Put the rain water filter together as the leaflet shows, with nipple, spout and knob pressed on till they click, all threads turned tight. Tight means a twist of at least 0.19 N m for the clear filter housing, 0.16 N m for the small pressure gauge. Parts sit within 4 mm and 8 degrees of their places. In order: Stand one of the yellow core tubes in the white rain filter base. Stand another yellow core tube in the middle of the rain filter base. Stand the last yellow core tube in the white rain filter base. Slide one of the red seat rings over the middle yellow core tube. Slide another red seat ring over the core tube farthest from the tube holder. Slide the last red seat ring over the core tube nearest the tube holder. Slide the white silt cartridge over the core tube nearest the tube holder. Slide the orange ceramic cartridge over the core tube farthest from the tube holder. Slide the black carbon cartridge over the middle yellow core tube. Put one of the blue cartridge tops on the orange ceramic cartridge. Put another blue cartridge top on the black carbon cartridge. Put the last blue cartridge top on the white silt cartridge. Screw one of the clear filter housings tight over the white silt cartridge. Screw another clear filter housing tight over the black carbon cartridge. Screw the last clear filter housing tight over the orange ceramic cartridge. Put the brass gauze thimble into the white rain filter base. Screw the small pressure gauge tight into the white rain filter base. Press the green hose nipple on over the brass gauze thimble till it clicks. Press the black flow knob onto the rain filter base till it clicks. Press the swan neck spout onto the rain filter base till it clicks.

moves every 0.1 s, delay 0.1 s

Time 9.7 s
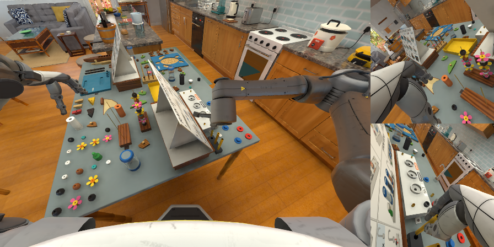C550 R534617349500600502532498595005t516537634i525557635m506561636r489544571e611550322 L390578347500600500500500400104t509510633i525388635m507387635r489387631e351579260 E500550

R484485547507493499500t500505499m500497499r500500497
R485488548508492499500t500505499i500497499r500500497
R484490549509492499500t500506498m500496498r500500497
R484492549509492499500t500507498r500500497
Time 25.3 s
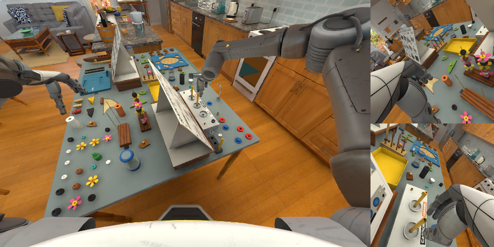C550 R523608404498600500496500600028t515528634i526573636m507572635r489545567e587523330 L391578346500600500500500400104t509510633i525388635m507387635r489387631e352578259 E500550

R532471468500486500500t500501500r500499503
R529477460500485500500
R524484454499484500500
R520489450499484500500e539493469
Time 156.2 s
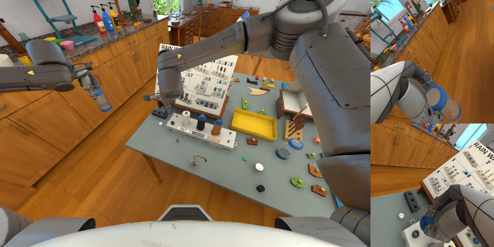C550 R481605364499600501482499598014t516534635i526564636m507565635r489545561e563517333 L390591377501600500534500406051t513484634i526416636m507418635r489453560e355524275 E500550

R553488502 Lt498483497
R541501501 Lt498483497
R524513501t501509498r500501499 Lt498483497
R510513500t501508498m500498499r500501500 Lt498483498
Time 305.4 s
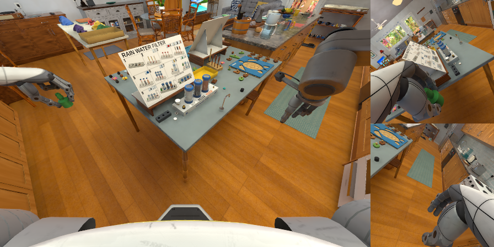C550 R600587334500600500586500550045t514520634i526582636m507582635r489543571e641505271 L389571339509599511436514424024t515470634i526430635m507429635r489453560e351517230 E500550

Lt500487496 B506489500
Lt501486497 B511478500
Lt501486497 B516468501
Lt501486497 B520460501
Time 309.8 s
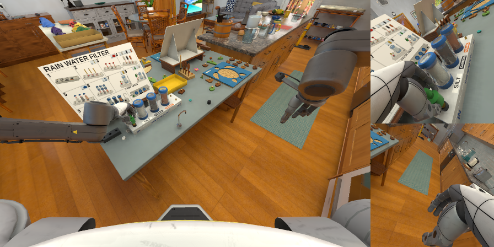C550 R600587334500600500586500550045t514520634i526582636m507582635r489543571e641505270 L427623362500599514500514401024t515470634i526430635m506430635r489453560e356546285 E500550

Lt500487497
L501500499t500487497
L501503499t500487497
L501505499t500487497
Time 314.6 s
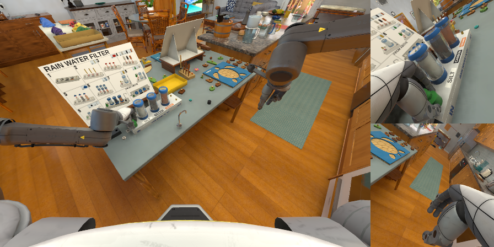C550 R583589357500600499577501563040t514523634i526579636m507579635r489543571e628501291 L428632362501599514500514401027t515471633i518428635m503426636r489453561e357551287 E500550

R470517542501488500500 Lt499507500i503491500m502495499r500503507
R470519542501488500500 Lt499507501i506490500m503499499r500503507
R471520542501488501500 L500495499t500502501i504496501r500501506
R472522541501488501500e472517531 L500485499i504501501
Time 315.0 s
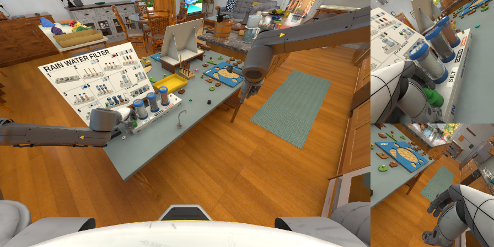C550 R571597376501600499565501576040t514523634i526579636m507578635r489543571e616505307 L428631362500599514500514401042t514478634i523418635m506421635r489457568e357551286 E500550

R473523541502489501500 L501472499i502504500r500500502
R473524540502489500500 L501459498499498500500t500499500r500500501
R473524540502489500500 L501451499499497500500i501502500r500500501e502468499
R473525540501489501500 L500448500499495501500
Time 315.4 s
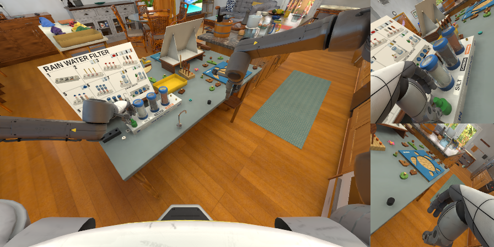C550 R558607394501600499551501586040t514523634i526579636m507578635r489543571e604513320 L428618362500599514502514401039t514477634i525421635m506422635r489457571e356545285 E500550

R474526540501489501500 L500447500498494501500
R474526540502490501500 L500448501497493500500
R476526537502492500500 L500448501498493500500
R482525528502495500500 L499448502498492500500
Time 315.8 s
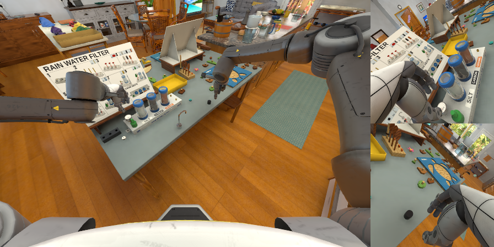C550 R547619411500600499538501592040t514523634i526579636m507578635r489543571e592526329 L427596362499599511511511401039t514477634i526422635m506422635r489456571e357531283 E500550

R489520518502497501500 L498448503498492500500e508473502
R497510508 L498447505497491500500e508473503
L497450507497491500500e509477505
L493456513498491500500
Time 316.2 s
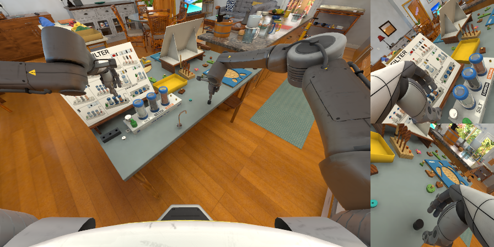C550 R542626418500600500534500594040t514523634i526579636m507578635r489543571e584535333 L426574364499600507524507403039t514477634i526422635m506422635r489456571e359520282 E500550

L489475516498492500500
R500500499500500500500 L489510516498492500500
L492538513498492500500
L495550508498492500500
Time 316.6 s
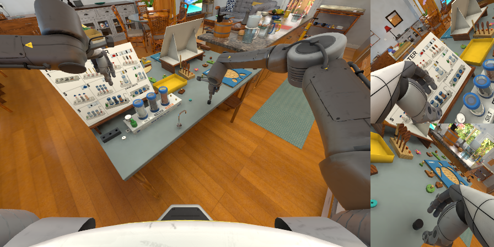C550 R542626418500600500534500594040t514523634i526579636m507578635r489543571e584535334 L421570371499600504535504407039t514477634i526422635m506422635r489456571e362516285 E500550

L497551503499492500500e504521517
L499550501499492499500e504521516
L500548500499493499500e504524516
L500543500499495500500e505522515
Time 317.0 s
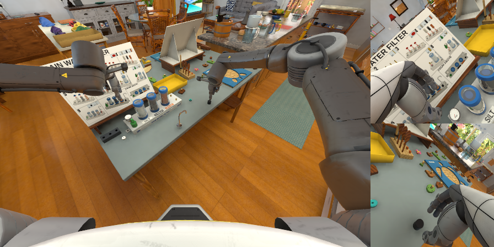C550 R542626418500600500534500594040t514523634i526579636m507578635r489543571e584535333 L420592373500600501546501411039t514477634i526422635m506422635r489456571e363525292 E500550

L500533500500496500500
R501499499 L501516499
hold
L501498498
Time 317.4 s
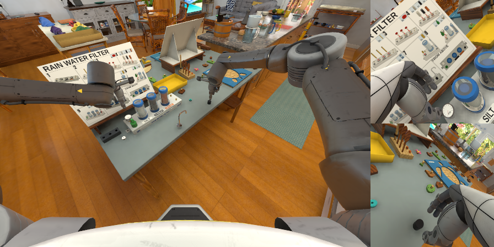C550 R542626418500600500534500594040t514523634i526579636m507578635r489543571e584535333 L420604373500600500550500414039t514477634i526422635m506422635r489456571e364532295 E500550

hold
hold
hold
L502499499
hold
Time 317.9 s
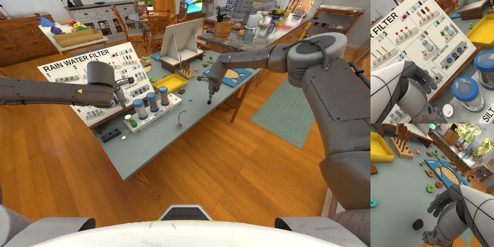C550 R542626418500600500534500594040t514523634i526579636m507578635r489543571e584535333 L420604373500600500550500414039t514477634i526422635m506422635r489456571e364532296 E500550

hold
hold
R500510504
R500522508
R500529507
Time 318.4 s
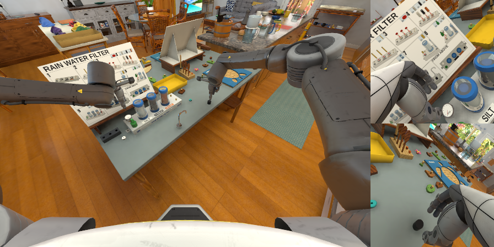C550 R542627419500600500535500594040t514523634i526579636m507578635r489543571e583537334 L420604373500600500550500413039t514477634i526422635m506422635r489456571e364532296 E500550

R501528504
R500522501
R501515499
R501507498
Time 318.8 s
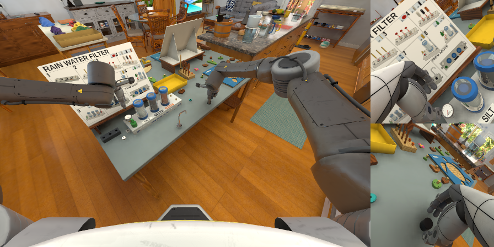C550 R542639421500600499534501594040t514523634i526579636m507578635r489543571e579546335 L420604373500600500550500413039t514477634i526422635m506422635r489456571e364532296 E500550

hold
hold
hold
Rt500503500i500495499m500497500
R501499499t501505500i500493499m500495500
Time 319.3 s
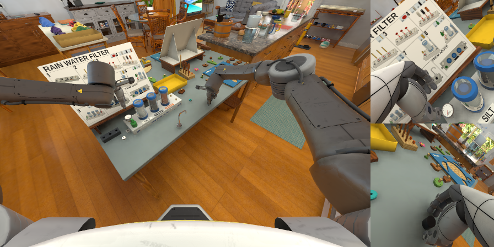C550 R542641421500600500534500594040t514523634i526579636m507578635r489543571e579548335 L420604373500600500550500413039t514477634i526422635m506422635r489456571e364532296 E500550

Rm500495500
Rt501504500i500496500m500495500
Rt500503500i500496500m500495500
Rt501503500i500496500m500495500
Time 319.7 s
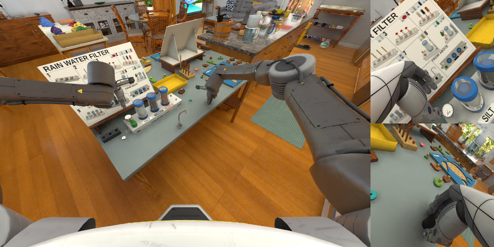C550 R542641422500600500534500594028t515528634i526572635m507573635r489543571e579548335 L420604373500600500550500413039t514477634i526422635m506422635r489456571e364532296 E500550

Rt501503500i500496500m500495500
Rt501504500i500496500m500495500
Rt500499500i500496500m500499500
R500498498i500498500m500501500
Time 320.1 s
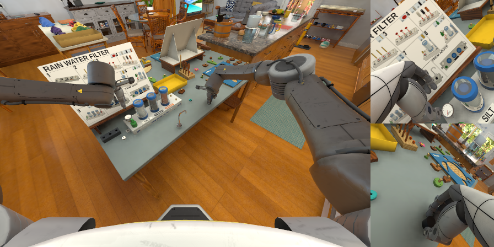C550 R542641422500600500534500594021t515530634i526567635m507567636r489543571e579548335 L420604373500600500550500413039t514477634i526422635m506422635r489456571e364532296 E500550

R496490498500499500500t501506499i499499500m500497499
R489480498500498500500t501513497i499498499m499494498r500500497
R476473498500496500500t501510498i499498499m500495498
R463471497500493500500t501509498i499496498r500500497
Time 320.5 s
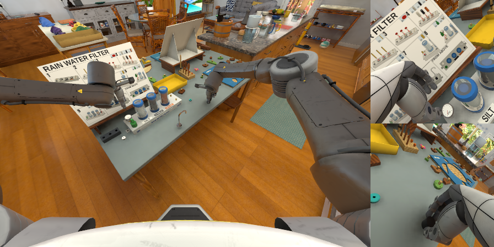C550 R540638421500600500533500594019t515531634i526567636m507566635r489543570e578545335 L420604373500600500550500413039t514477634i526422635m506422635r489456571e364532296 E500550

R455472496500492500500t500509498m500495498r500500497
R453473496500491500500t500509498i499495499r500500497
R453476497500491500500t500510498r500500497
R451480497500490500500t500510498r500501497
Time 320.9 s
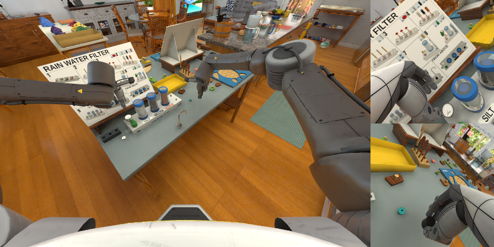C550 R522626420500600500522500597018t515532634i525567635m507566635r489544566e571539336 L420604373500600500550500413039t514477634i526422635m506422635r489456571e364532296 E500550

R450485496500490500500t500510497m500494498r500501497
R449490496500491501500t500511497r500501497
R449497495500492501500t500511497r500501498
R451504496501493500500t500512497i499494498
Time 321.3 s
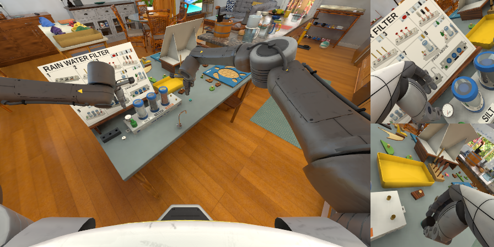C550 R500620419500600499508501600018t515532634i525566636m507566635r489545562e558539337 L420604373500600500550500413039t514477634i526422635m506422635r489456571e364532296 E500550

R466513497501495500500t500513497m499493497r500502499
R482519497500497501500t500513497
R495513498t500513496
R500504498t500513496
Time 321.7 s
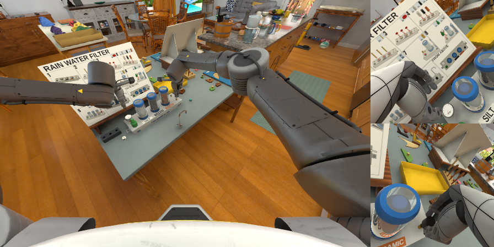C550 R485625419501600499500501600018t515532634i525566635m507566635r489547560e546545336 L420604373500600500550500414039t514477634i526422635m506422635r489456571e365532296 E500550

Rt500513496
R501499498501500500500t500513496
Rt500513496 L500499499
Rt500513496
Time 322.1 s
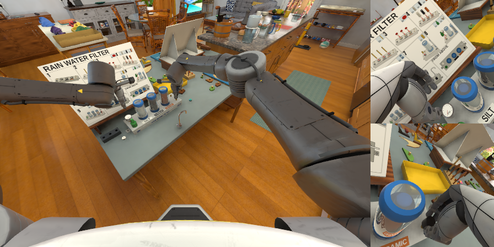C550 R484626418500600500500500600018t516532634i525566635m506566635r489547560e545546336 L420604373500600500550500413039t514477634i526422635m506422635r489456571e365532296 E500550

Rt499512497
R502501499t499512497
R502504499t499512497
R502504499t499513496
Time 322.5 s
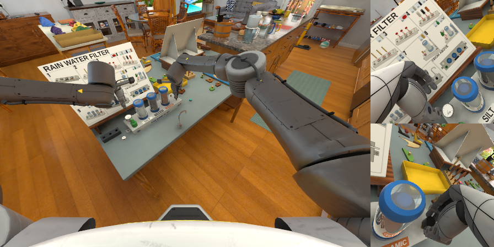C550 R484626419500600500500500600018t516532634i525566635m506566635r489547560e545546336 L420604373500600500550500413039t514477634i526422635m506422635r489456571e365532296 E500550

R502503499t499513496
R501503499t499513497
R501504498t499513497
R501504498t499513497
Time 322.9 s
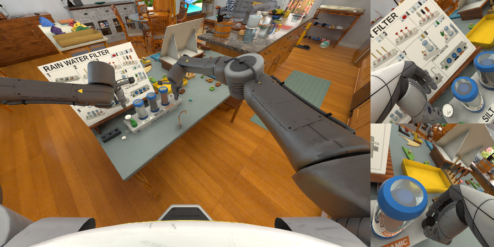C550 R484629419500600500500500600018t516532634i525566635m506566635r489547560e544548336 L420604373500600500550500413039t514477634i526422635m506422635r489456571e365532296 E500550

R501505498t499513496
Rt499513496
Rt499513496
R502499499t498513497
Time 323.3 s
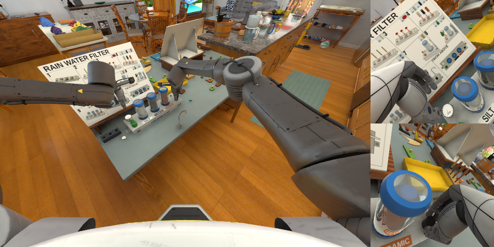C550 R484631419500600500500500600018t516532634i525566635m506566635r489547560e544550336 L420604373500600500550500413039t514477634i526422635m506422635r489456571e365532296 E500550

Rt498513497
Rt499518494i499491497m500491496
Rt502535485i498483493m499484492r500499502
Rt506551471i496474488m499475486r500499501
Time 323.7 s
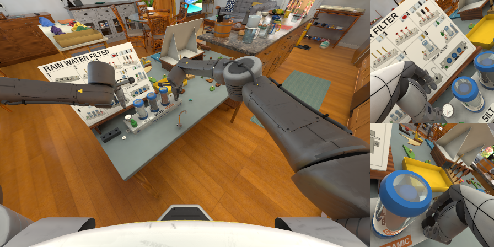C550 R484631419500600500500500600018t515532634i525566635m507566635r489547560e544550336 L420604373500600500550500413039t514477634i526422635m506422635r489456571e365532296 E500550

R501502498t506551470
R501505499t506551470i495473487m500474486r500500499
R502508499t506551470i498471486
R502511499t505550470r500501499
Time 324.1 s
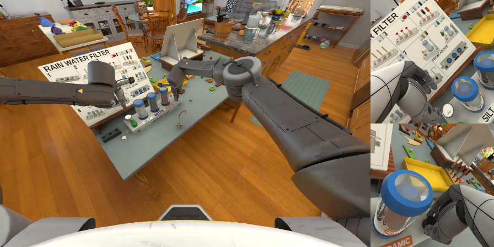C550 R484631419500600500500500600015t516534634i524566635m504564635r489546561e544550336 L420604373500600500550500413039t514477634i526422635m506422635r489456571e365532296 E500550

R502514499t505551470i494474488
R502516499t508551469m500474485
R502517499t508551469
R502517499t508552469
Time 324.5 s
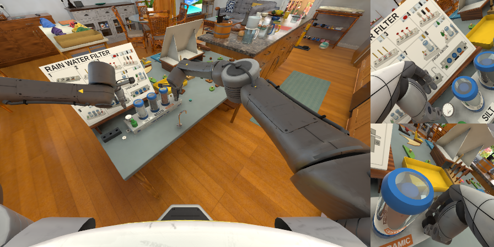C550 R484632420500600501500499600014t516533634i527564635m505564635r489547560e543552337 L420604374500600500550501414039t514477634i526422635m506422635r489456571e365532298 E500550

Rt508552469
Rt508552469
Rt508552469
Rt508552469
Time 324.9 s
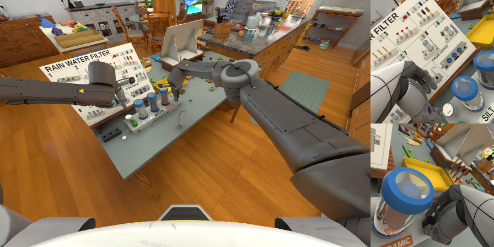C550 R484632421500600501500499600015t516533634i527564635m506564634r489547560e543552338 L420604374500600500550500414039t514477634i526422635m506422635r489456571e365532298 E500550

R502515499t508552469
R502509499t508552469
R502502499t508552469
R502498499t508552469
R502496499t508552469
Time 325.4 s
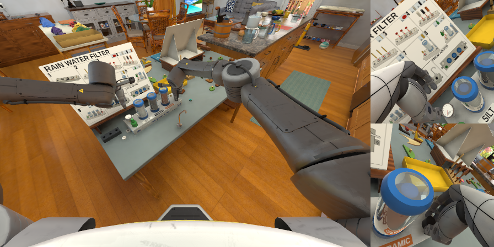C550 R484631419500600500500500600015t516533634i527564635m506564635r489547560e543551336 L420604374500600500550500413039t514477634i526422635m506422635r489456571e365532297 E500550

R501496499t508552469
R501496499t508552469
Rt508552469
Rt508552469
Rt505541480i495481491m500480489 L503498498t500502500i500498500m500498500
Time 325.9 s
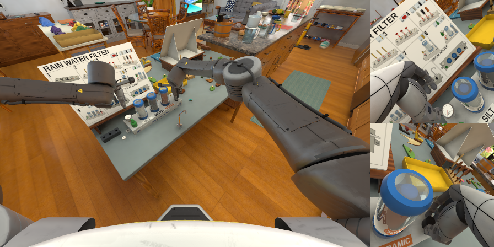C550 R484631419500600500500500600014t516533634i527564635m506564635r489547560e544550336 L420604373500600500550500413039t514477634i526422635m506422635r489456571e365532296 E500550

Rt501515496i498493498m500493497 L514492496500502499500t499503500i500497500m500496500
R502497499t500499500i501500500m499500500 L528485494500505497500
Ri501500500m499501500 L541484491500507495500
Ri500501500 L550488490501508494500e514498517
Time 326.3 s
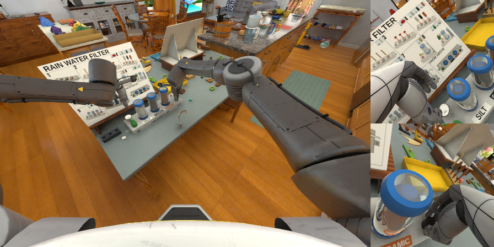C550 R484631419500600500500500600017t515531634i527565635m506564635r489547560e544550336 L426601372502600500547499412044t514479634i526419635m506418635r489456571e366531297 E500550

Rt500501500m500501500 L554496489501509493500e515502519
R501499498t500499499i500503499m500503500 L554504489500510493500e517508521
Rt499496499i500507499m500507500r500499503 L552513489499511492500
Rt499493500i499511500m501509500r500497506 L550520490499510492500
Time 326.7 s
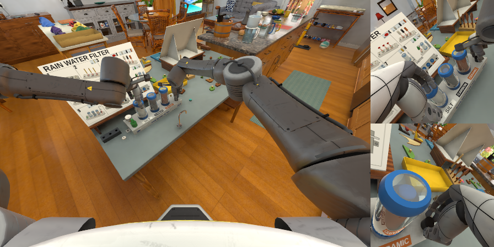C550 R484630419500600500500500600021t515529634i527567635m506567635r489547560e544549336 L448599368511599500535496406045t514480634i526419635m506418635r489456571e372531305 E500550

Rt499496500i499507501r500497507 L548527490500509493500
R501498498t500499501r500498507 L545530491500508494500
R504490496 L536529494499506495500e518526517
R509481492t500501500r500500503 L527526497499504497500e517521514
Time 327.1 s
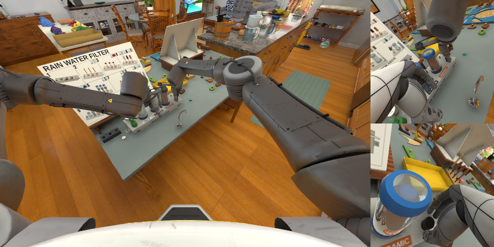C550 R484630419500600500500500600035t514524634i526576635m506575635r489543568e544549336 L469610364521598497521492403045t514480634i526419635m506418635r489456571e380542314 E500550

R520476483t500501500 L515515498
R531476473 L505505498501500499500
R536474469e545462497
R537475468e542465494
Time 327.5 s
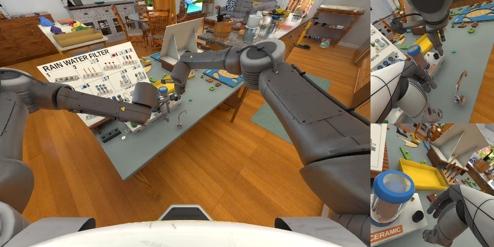C550 R492622412500600501500499600034t514525634i526576635m507575635r489543571e556537337 L476617363523597495517491402045t514480634i526419635m506418635r489456571e384548317 E500550

R538476468e542469491
R538478468
R539479468
R539481467
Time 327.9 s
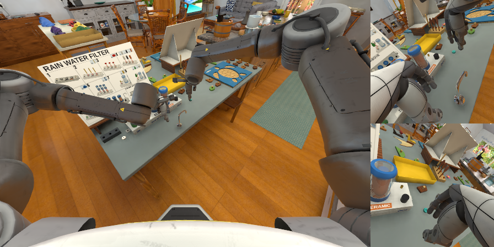C550 R507612400500600501500499600034t514526634i526576635m507575635r489543571e575522333 L476617363524597496518491402045t514480634i526419635m506418635r489456571e384548317 E500550

R540483467
R540487466
R540490466
R539493467
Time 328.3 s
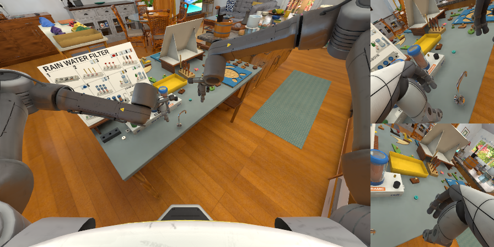C550 R524605386500600501500499600034t514526634i526576635m507575635r489543571e593512325 L476617364524597496518491402045t514480634i526419635m506418635r489456571e383548317 E500550

R535497470e531492480
R528500476e523495484
R515501486
R505501495
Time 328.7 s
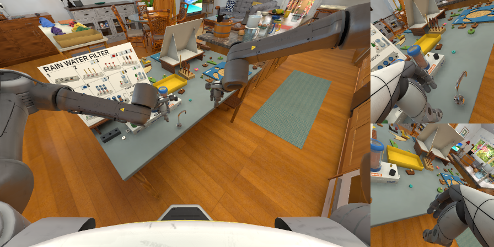C550 R538604374500600501500499600034t514526634i526576635m507575635r489543571e607509316 L476617364524597496518492402045t514480634i526419635m506418635r489456571e383549317 E500550

hold
hold
hold
hold
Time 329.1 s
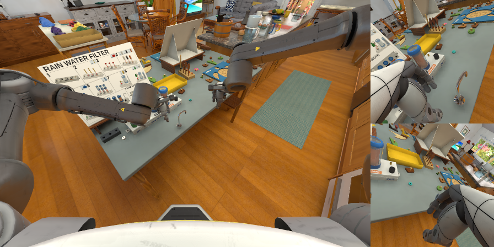C550 R540604373500600500500500600034t514526634i526576635m507575635r489543571e608509315 L476617364524597496518491402045t514480634i526419635m506418635r489456571e383548317 E500550

hold
R499499499 L500499498
hold
hold
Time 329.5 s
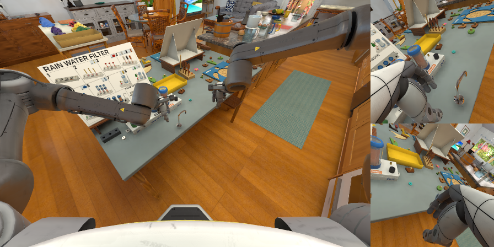C550 R540604373500600500500500600034t514526634i526576635m507575635r489543571e608508315 L476617363524597496518492402045t514480634i526419635m506418635r489456571e383548317 E500550

hold
L507509501500501500500
L514518503
L518523504500501500500
L519524505500502500500
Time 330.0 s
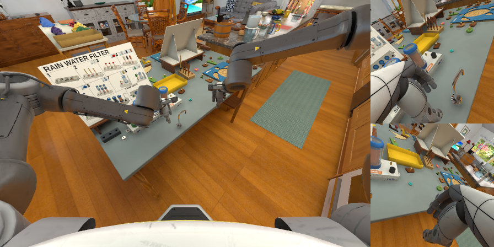C550 R540604373500600500500500600034t514526634i526576635m507575635r489543571e608508315 L479621364524597495517491402045t514480634i526419635m506418635r489456571e386552319 E500550

L518525504e518520509
L516525503500501500500e517517508
L513525502501501500500e514519505
L510525501e512520503
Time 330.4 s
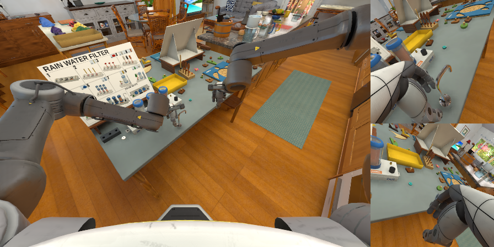C550 R540604373500600500500500600034t514526634i526576635m507575635r489543571e608508315 L486632366523597494514491401045t514480634i526419635m506418635r489456571e394560323 E500550

L507520500
L504513499
L502506499500500499500
L501501499
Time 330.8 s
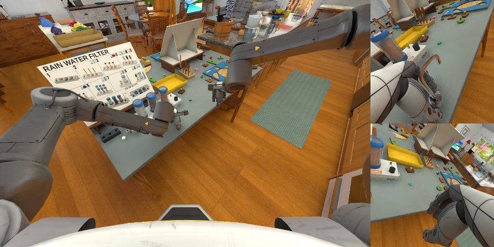C550 R539604373500600500500500600034t514526634i526576635m507575635r489543571e608508315 L490641367523597495514491401045t514480634i526419635m506418635r489456571e397566324 E500550

hold
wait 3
L499499500
hold
hold
